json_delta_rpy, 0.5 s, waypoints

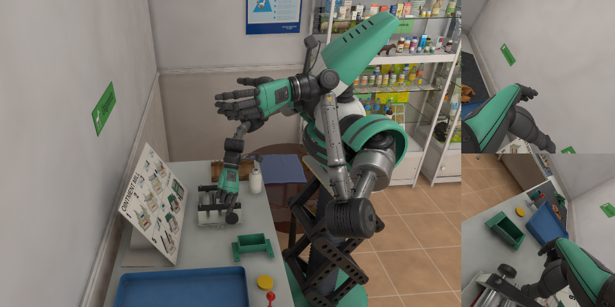R 424 -12 141, 27 -5 -96, 19 98 1, 49, tips 21 2 125, 15 88 126, 7 44 74, -10 40 66, -21 39 59. L 457 193 673, 74 -66 -11, -66 -75 4, 96, tips 15 12 123, 21 -106 124, 4 -106 125, -13 -107 122, -28 -104 102. Base. Camera 667 940 986, -22 -81 -53, -96 28 -2

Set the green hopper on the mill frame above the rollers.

{"right": {"position": {"x": -58.8, "y": 108.0, "z": -28.6}, "rotation": {"roll": 3.5, "pitch": 16.0, "yaw": 2.9}, "grip": 0.48, "thumb": {"thumb_x": -5.9, "thumb_y": 3.0, "thumb_z": -0.2}, "index": {"index_x": 0.0, "index_y": 0.2, "index_z": 0.0}, "middle": {"middle_x": 0.1, "middle_y": -0.6, "middle_z": -0.5}, "ring": {"ring_x": 0.0, "ring_y": -0.1, "ring_z": 0.0}, "little": {"little_x": 0.2, "little_y": 0.0, "little_z": 0.1}}, "left": {"position": {"x": 2.0, "y": 1.3, "z": -1.3}, "rotation": {"roll": -0.1, "pitch": 0.1, "yaw": 0.0}, "thumb": {"thumb_x": -0.1, "thumb_y": 0.0, "thumb_z": 0.0}}}
